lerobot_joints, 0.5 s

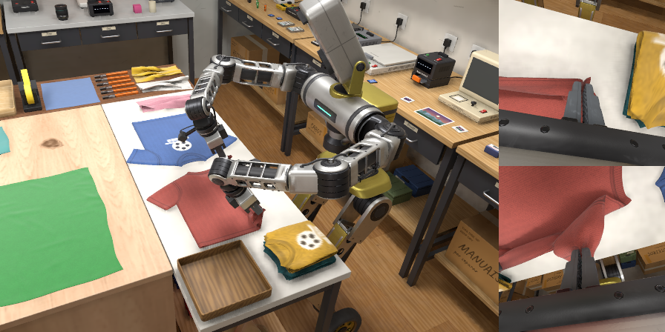R joints 99 24 -96 80 -61 99 -114, 423 -84 967, -39 6 -92, -14 -99 0, 3. L joints 96 25 -107 76 -55 100 -132, 407 128 914, -56 1 -83, 1 100 0, 5. Torso joints 369. Base. Camera 905 961 1767, -39 -71 -58, -89 45 5
{"right_j1.pos": 98.5, "right_j2.pos": 23.8, "right_j3.pos": -96.1, "right_j4.pos": 80.5, "right_j5.pos": -60.6, "right_j6.pos": 98.6, "right_j7.pos": -114.5, "right_grip.pos": 3, "left_j1.pos": 96.1, "left_j2.pos": 24.7, "left_j3.pos": -107.0, "left_j4.pos": 76.4, "left_j5.pos": -55.3, "left_j6.pos": 100.4, "left_j7.pos": -131.5, "left_grip.pos": 4, "t1.pos": 368.7, "forward.pos": 0.0, "left.pos": 0.0, "turn_left.pos": 0.0}

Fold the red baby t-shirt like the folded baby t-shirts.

{"right_j1.pos": 97.5, "right_j2.pos": 26.8, "right_j3.pos": -95.6, "right_j4.pos": 88.2, "right_j5.pos": -58.8, "right_j6.pos": 97.1, "right_j7.pos": -110.0, "right_grip.pos": 1, "left_j1.pos": 95.3, "left_j2.pos": 26.2, "left_j3.pos": -107.0, "left_j4.pos": 79.5, "left_j5.pos": -54.8, "left_j6.pos": 99.7, "left_j7.pos": -130.1, "left_grip.pos": 6, "t1.pos": 368.7, "forward.pos": 0.0, "left.pos": 0.0, "turn_left.pos": 0.0}
